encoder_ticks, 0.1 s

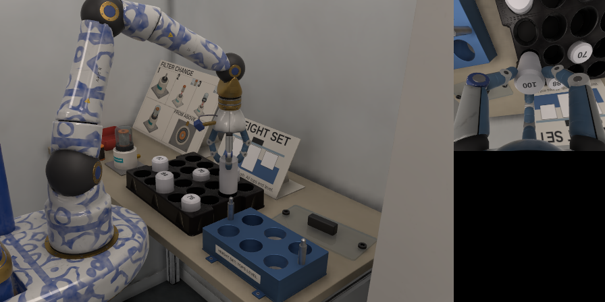R joints -39 24 -53 108 22 60 -71, 477 -32 155, 0 0 -100, 68 74 0, 44, tips 0 -30 146, 26 15 146, -26 15 146. Torso joints 530. Base. Camera -319 -881 673, 63 68 -39, 74 -68 2
1607,2316,1441,3272,2297,2725,1240,44,0,-30,146,26,15,146,-26,15,146,530,0,0,2048

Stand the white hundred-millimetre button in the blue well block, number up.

1595,2278,1392,3228,2260,2801,1313,29,0,-18,142,11,6,140,-11,7,140,530,0,0,2048
